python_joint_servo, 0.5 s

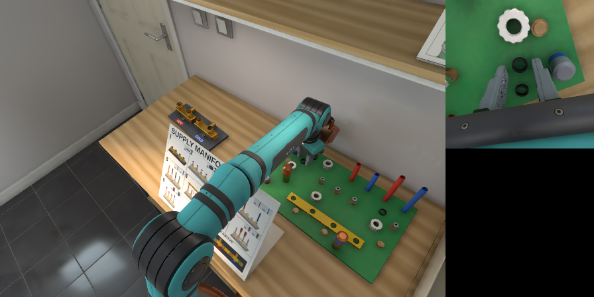R joints -10 14 91 0 75 20, 782 127 33, 0 0 -100, 17 99 0, 33. Base. Camera 269 -177 833, 32 54 -78, 76 -64 -13
arm.servo_j([-0.175, 0.242, 1.586, -0.003, 1.308, 0.349])
arm.gripper.move(0.033)
base.move(0.000, 0.000, 0.000)

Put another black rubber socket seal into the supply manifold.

arm.servo_j([-0.174, 0.243, 1.598, -0.003, 1.294, 0.348])
